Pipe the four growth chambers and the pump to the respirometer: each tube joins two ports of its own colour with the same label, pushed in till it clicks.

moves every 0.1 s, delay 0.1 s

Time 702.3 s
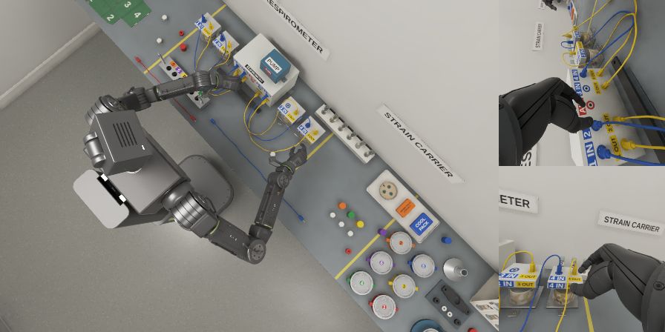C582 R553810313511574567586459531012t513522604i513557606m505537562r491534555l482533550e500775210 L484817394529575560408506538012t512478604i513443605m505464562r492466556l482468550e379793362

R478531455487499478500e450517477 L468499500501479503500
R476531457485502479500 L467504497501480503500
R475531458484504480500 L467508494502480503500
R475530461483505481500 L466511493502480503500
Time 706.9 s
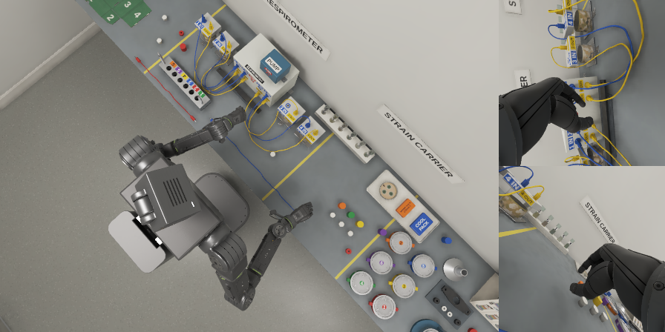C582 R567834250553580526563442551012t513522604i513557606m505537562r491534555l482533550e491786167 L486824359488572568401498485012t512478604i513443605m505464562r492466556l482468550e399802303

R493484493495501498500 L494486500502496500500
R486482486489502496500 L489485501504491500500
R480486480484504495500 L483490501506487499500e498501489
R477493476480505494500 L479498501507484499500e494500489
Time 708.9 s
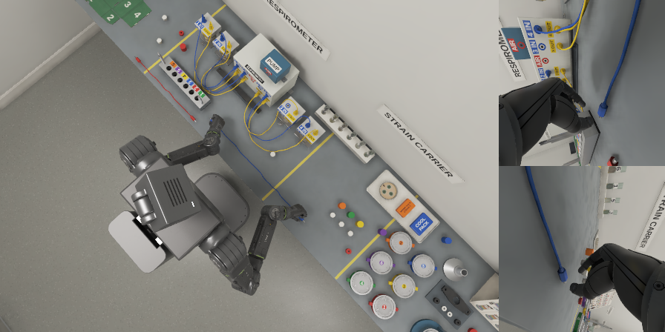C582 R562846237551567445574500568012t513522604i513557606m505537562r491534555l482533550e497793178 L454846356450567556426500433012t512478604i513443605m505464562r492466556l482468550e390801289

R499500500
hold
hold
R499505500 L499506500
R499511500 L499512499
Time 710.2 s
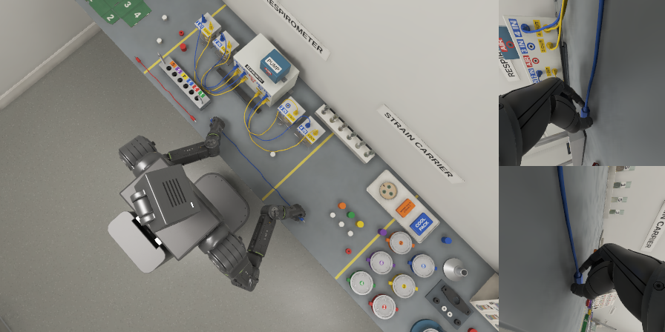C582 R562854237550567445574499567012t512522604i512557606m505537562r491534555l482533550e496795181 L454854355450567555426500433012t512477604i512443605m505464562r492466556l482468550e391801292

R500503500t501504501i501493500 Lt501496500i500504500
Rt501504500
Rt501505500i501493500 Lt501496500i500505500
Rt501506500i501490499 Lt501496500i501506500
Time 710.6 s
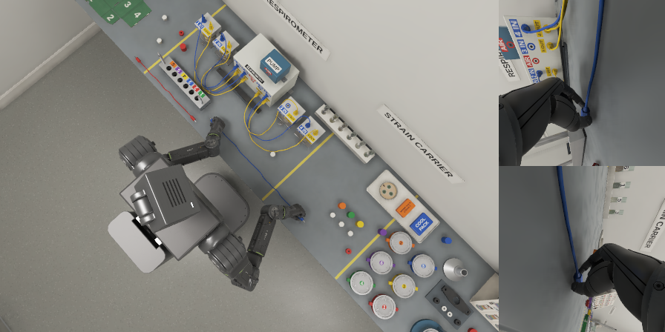C582 R562854237550567446574499567009t512525605i512556606m505537562r491534555l482533550e496795181 L454854355450567555426501433008t511475604i512444606m505464562r492466556l482468550e391801292

Ri502490499 Lt501496500i501506500
Rt501505500i502488499 Lt501496500i501508499
Rt501503499i502490498 Lt501496500i501509499
Rt501508497i502486495m500500499r500500499l500500499 Lt501498499i501508498
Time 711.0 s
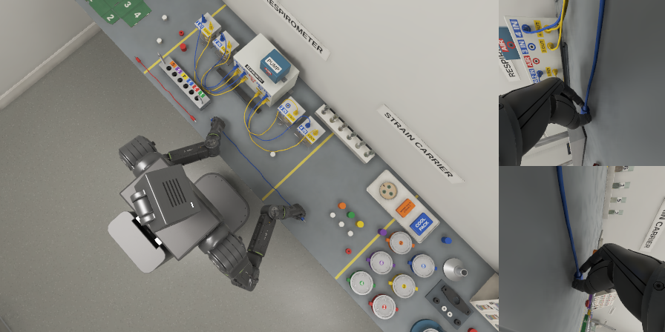C582 R562854237551567446574499567004t512528605i512553607m505537562r491534555l482533550e496795181 L454854355451567556426501433005t512472605i512445606m505464562r492466556l482468550e391801292

Rt502512495i503482493m500500497r500500497l501500498 Lt501493497i502512496m500500499r500500498l500499499
Ri504481493 Lt502489496i503516495m500500497l501500498
Ri503481494m500500497r500500498l501500498 Li503516495r500500497l501499498
Rt501510497m500500497r500500498l501500498 Lm500500497l501499498
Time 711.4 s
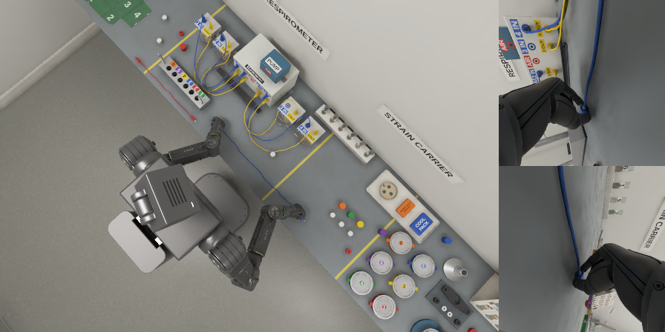C582 R562854237551567446574498567001t513531604i513553607m505537559r492534553l482533548e496795181 L454854356451567556426501433002t512470604i513447606m506463560r492466554l482467548e391801292

Rr500500498 Lm500500497r500500498l501500498
R498503498m500500497r500500498l500500498 L498502499t501491497r500500498l500500498
R498500498 L498498499m500500497r500500498l500500498
R498495498m500500498r500500498l500500498 L499492499
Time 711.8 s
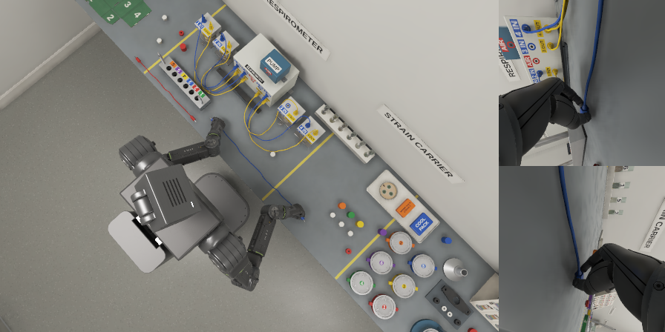C582 R562854237551567446574499567001t513531604i512553607m506537556r492534550l482533546e496795181 L454854356451567556426501433002t513469604i513447606m506463557r492466551l482467546e391801292

R499484498501500501500m500500498r500501498 L501480499500501500500m500500498r500500498l500500498
R499471499503500500500 L505467499500503500500t500491497i501511496m500500498r500500498
R499458499508501500500t500509497i502489496m500501498r500501499l500501499 L512455499501506500500t500494499i500507498m500499498r500499498l500499499
R498449499512502500500t499506498i501492497m500500499r500501499 L519448499501509499500t500495499i500505499m500499500
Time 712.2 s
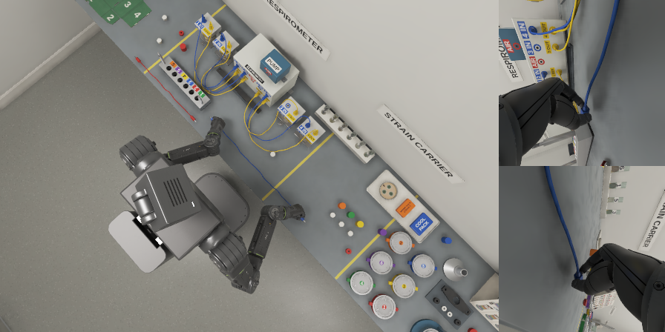C582 R562849237550568447574498567002t513528605i513550606m506537554r492534548l482533544e496794179 L455848355451567556425500434003t513471604i513449606m506463554r492466549l482466544e390801291

R499446500517503499500t499508498i501491497m500500501r500501500l500501500 L528446499502512498500t500493498i501506498m500500501r500498500l500499501e505501502
R499446502520503499500t500511497i502491497 L533449499502515498500t500492498i501507498e510502501
R500450504522503499500t501513496i502490497l500501500 L537454499503516498500t500493498i501506498
R501453506523503500500t501513496i502488496m500500499r500501499e499487483 L539458499503517498500t500492498i501507498
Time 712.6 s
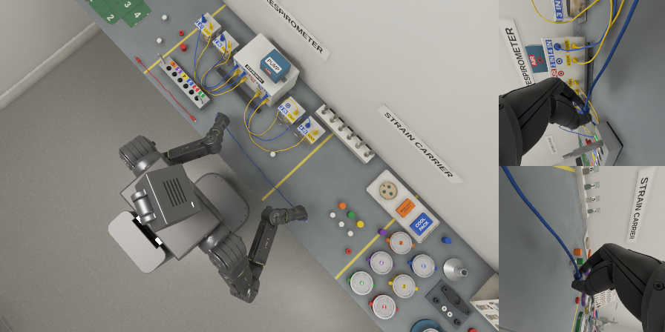C582 R562833237549577458576486564003t512528605i513550606m506538554r492535548l482534544e496790172 L464831355460567563417503444003t513471605i513448606m506463555r492464549l482465544e390801292

R502458508523503500500t501514495i502487495l500501499e498490487 L540462500502517498500t500494498i501506498
R502462510522503500500t501514495i502486495e498494491 L538466501502517498500
R502470510519503500500t500510497i501490497e497497496 L532473501501514498500m500500501r500501501
R502478508514503500500t501506498i501493498e498500498 L524480501501511499500l500501501
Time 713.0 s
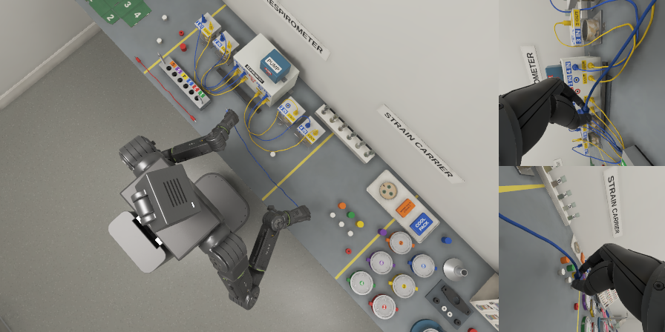C582 R562820240547585477578472556002t512528604i514550606m506538553r492536547l482535543e495786167 L477820356473566570408505460003t512472604i513448605m506463555r492464549l482465544e395802296

R501487505t501507498m500500501r500499501l501499501 L514488501
R500493502504501499500i501492498m500500502r500499502l501499502
hold
hold
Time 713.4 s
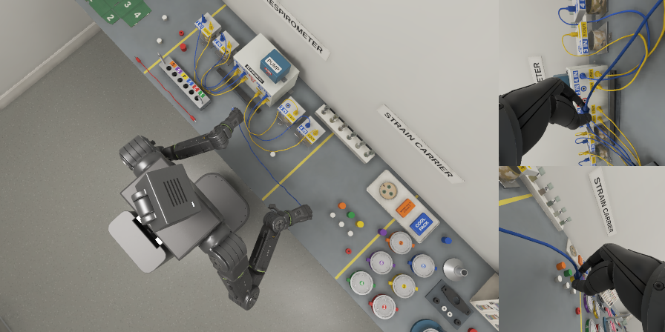C582 R563816242547587484579467551003t512528605i513550606m506537555r492535549l482534544e495786167 L482816356478565572406506467003t512472604i513448605m506463556r492465550l482466545e398802300

hold
B500501500
B500507500
B500519500
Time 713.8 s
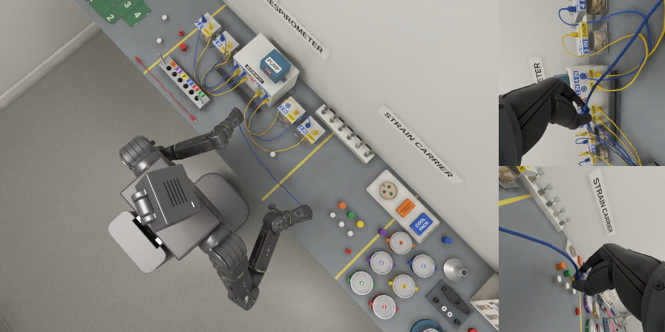C582 R563816242547587484579466551003t513528605i513550606m506538555r492535549l482534545e494786167 L482816356479565573406506467003t512472604i513448605m506463556r492465550l482466545e398802301

B500533500
B500545500
B500554500
B501560500
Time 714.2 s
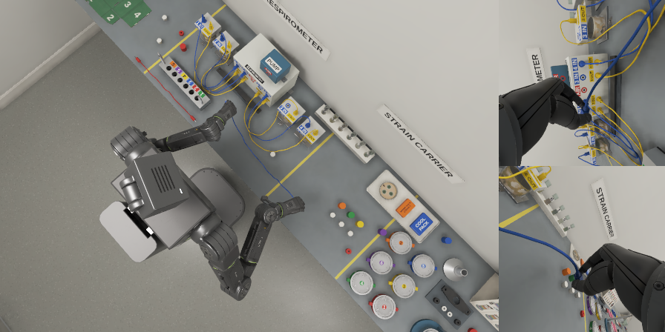C582 R553816253547587484579466551003t513528605i513550606m506538555r492535549l482534545e486786176 L472816367479565573406506467003t512471604i513448605m506463556r492465550l482466545e389802310

B501563500
B500561500
B500556500
B500548500
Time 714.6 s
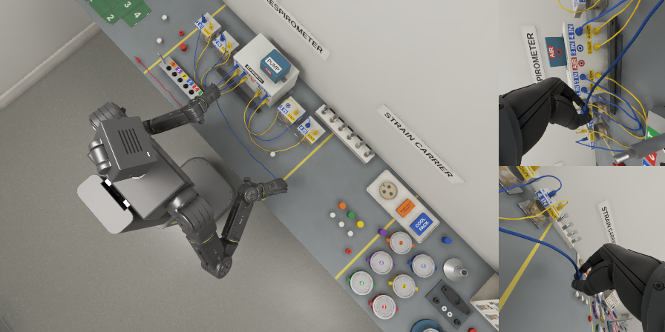C582 R535816273547587484579466551003t513528605i513550606m506538555r492535549l482534545e468786195 L454816386479566572406506467003t512471604i513448605m506463556r492465550l482466545e372802328

B500538500
B500525500
B500511500
hold
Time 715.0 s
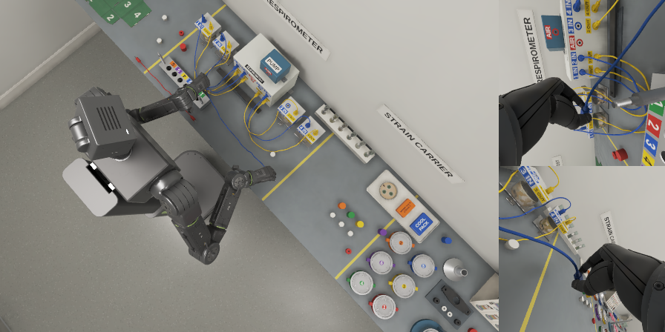C582 R524815283548586484579466552003t513528605i513550606m506538555r492535549l482534545e457786207 L443816397479566572406506467003t512472604i513448605m506463556r492465550l482466545e361802340

hold
hold
hold
Li500505499
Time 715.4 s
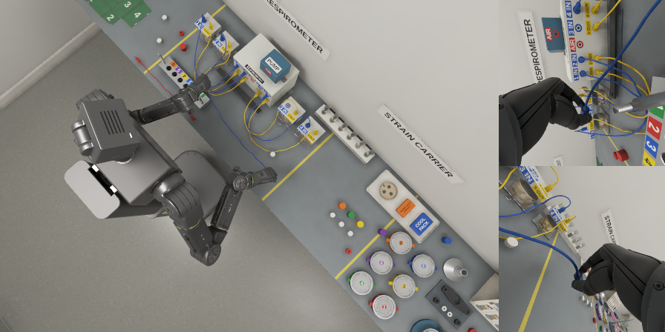C582 R526816282547587484579466551003t513528605i513550606m506538555r492535549l482534545e457786207 L445816396479565573406506467003t512472604i513448605m506463556r492465550l482466545e361802341

L498500501
hold
hold
R503491502502501500500 L504494498500501500500
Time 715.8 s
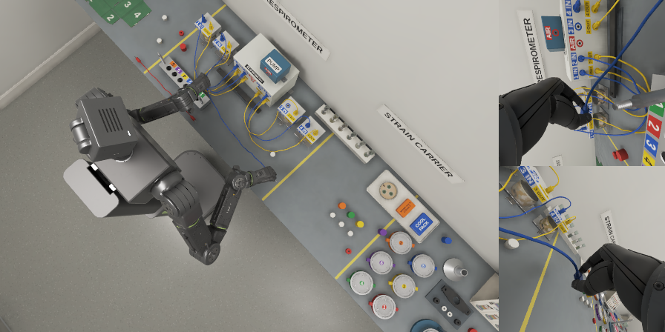C582 R525816283547587484579466551003t513528605i513550606m506538555r492535549l482534545e457786207 L444816396479566572406506467003t513471604i513448606m506463556r492465550l482466545e361802341

R509481507504501501500 L511488497500504500500
R520472518509503502500 L526481494500508499500
R532467528515505503500 L542475491500513499500
R540467537519506503500 L554472489500516499500
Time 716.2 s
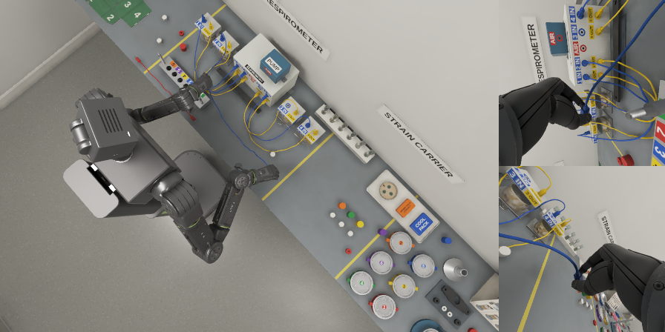C582 R528811286546588488580465548003t513528605i513550606m506538555r492535549l482534545e459787209 L449812395482565573404506471003t513471604i513448606m506463556r492465550l482466545e363803342

R543469542522507504500e533516545 L561471488500519499500
R540471546523507504500t500509497i501491497e531515549 L562471490500520499500t500493498i501507498
R536473548524507504500t500511497 L562470491499521500500t500492497i501509497r499499499l500500499
R529474551524507505500t501512496i502489496m500500499r499501499l500500499 L559469495499521500500t501490497i502510497m500500499l500499499
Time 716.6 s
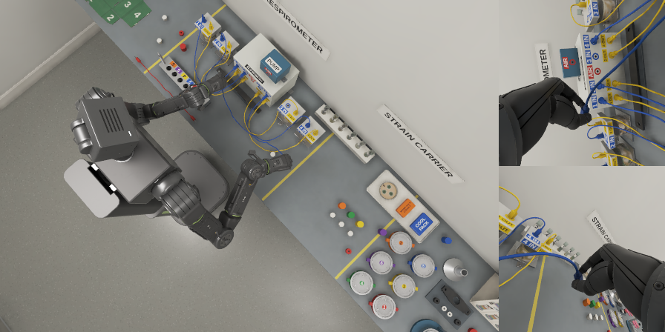C582 R542802299542591505585459533003t512528604i513550606m506538555r492535549l482534545e469792222 L468804392497566575401507490003t512471604i513448606m506463556r492465550l482466545e376802348

R522476554524507505500t501513496i502488496r499501498 L557469497498521501500t501489496i502510497m500499498r500499498l500499498e544478544
R514477558524507506500t501514496i502487496m500500498 L553469501497521502500t501488496i502511497e538470556
R507479560524507506500t501514495i502486495l500501499 L549472504497521503500i502512496e535466556
R499482562524507507500 L542477506497521503500m500500499e530467546
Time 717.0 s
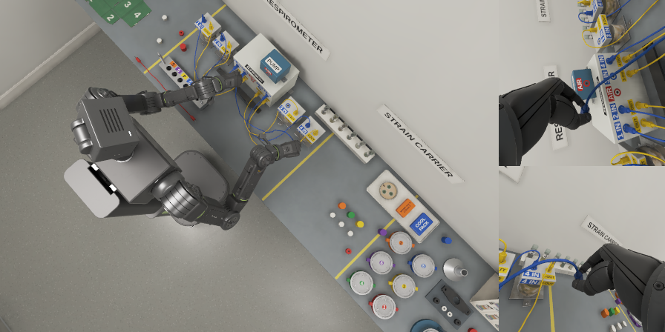C582 R549795316537590525590459516002t512529604i513550606m506538554r491536548l482534544e475796240 L487795391512567573401505512003t513470604i513448606m506462554r492464548l481465543e390796359

R493485562523507508500t501513496r500500499e497504560 L536483506497521504500t501488496r500500499
R488489562523507509500e500499552 L527494502497521503500
R486493560522507511500e505495544 L520506498497521503500
R486500557520508512500e509491536 L512523492498522502500
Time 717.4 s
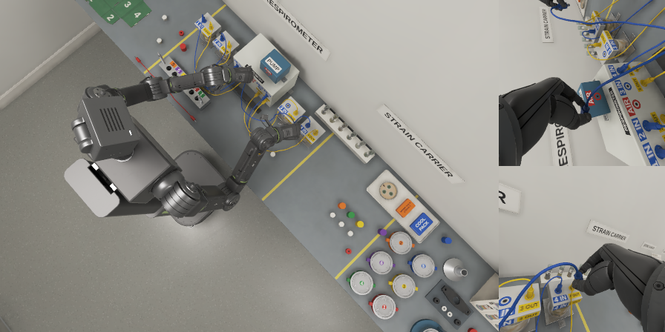C582 R547790336532584543594465499003t512528605i513550606m506538553r491536547l482535543e475798259 L499790392525570567406501534003t513471604i514449606m506462553r492464547l481465543e398787372

R488506553519509514500e510490532 L505537486499522502500
R491513548517509515500e508490530 L498551481500521501500
R493520544516509515500e508490525 L494560478501520500500
R495530538515508515500e509491519 L494565477501519499500
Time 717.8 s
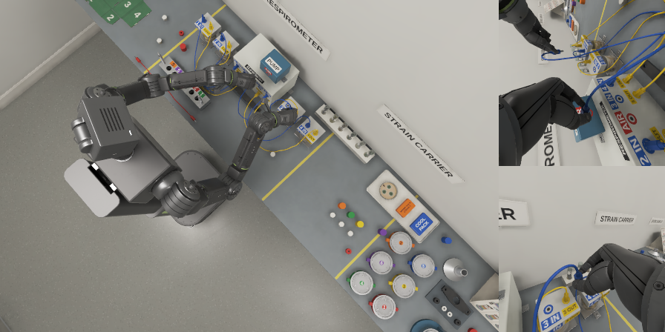C582 R544793353524578557597481484003t512528605i513550606m506538553r491536547l482535543e477795270 L501802388538571560416499554003t513471604i514449606m506462553r492464547l481465543e395786374

R497540533513508514500e512491512 L495565479501518499500
R499550525510507512500e515491504 L500557486501515499500
R500555518508505509500e518491499 L505545495501511499500
R500549509505503506500e517492495 L508529502
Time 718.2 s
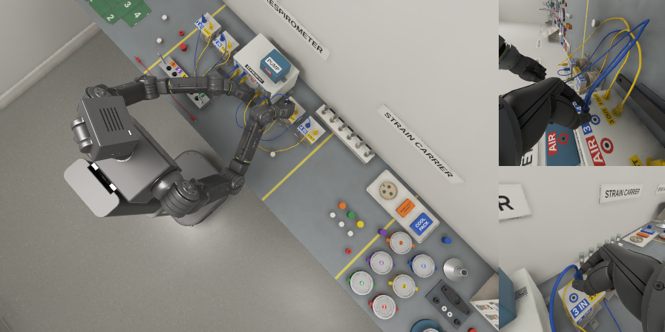C582 R543807365518573566597499474003t512528605i513550606m506538553r491536547l482535543e481792274 L501823382550569552428499570003t513471604i514449606m506462553r492464547l481465543e390789374

R501537504e512494496 L508515504
R503523502 L505506503t502489496i501509497
R505513504t502514496i502487496 Lt501493498i500506498
R507506505t502510497i501491497 Lt501494499i500505499m500500501r500500501l501500501
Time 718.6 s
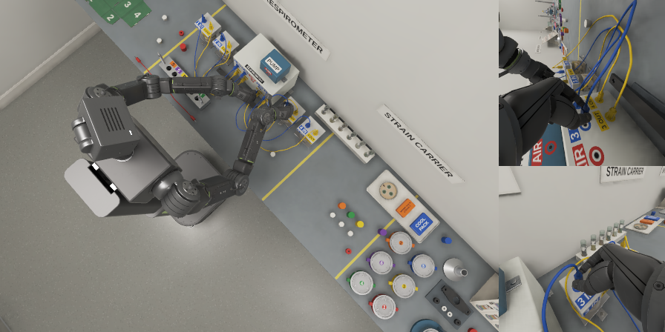C582 R544816367517572568596503473003t512528605i513550606m506538553r491536547l482535543e484791273 L504827383551569551430499571003t513470604i514448606m506462553r492464547l481465543e392788374

R507503506t502507498i501493498r500500501 L499499500m500501502r500500502
Rt501508498m500500501l500499501
Rm500500502r500499502 Lt500495498m500500502l500501501
Rl501499502
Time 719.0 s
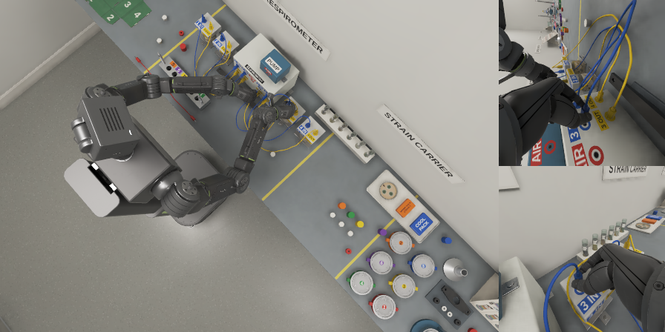C582 R546818369517572568596503473003t513528605i513550606m506538554r491536548l482535544e485789275 L504827383551569551430499571003t513470604i513447606m506463555r492464549l482465544e393787374

Rt500507498i501490497m500499502
hold
hold
R499503501498500500500 L500500502499504501500
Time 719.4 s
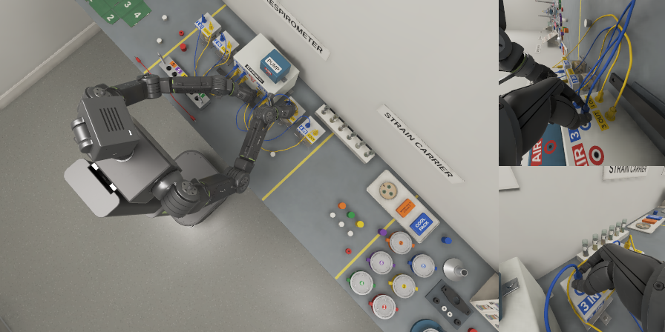C582 R546818369517572568596503473003t512527605i513550606m506537556r491535549l482534545e485789276 L504827383551569551430499571003t513471604i513448606m506463556r492464549l482466545e393787374

R499506502497500501500 L500500506498507502500
R499508502 L501500508
R499508501498500500500 L503500508
R499507500 L504499506
